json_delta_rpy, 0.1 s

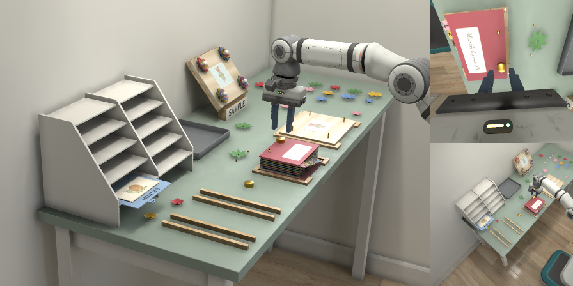R 723 -209 97, 0 0 -100, 100 -5 0, 33. Base. Camera 153 1552 823, 37 -84 -39, -91 -41 3

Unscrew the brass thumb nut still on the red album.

{"arm": {"rotation": {"roll": 0.0, "pitch": 0.1, "yaw": -0.2}}}
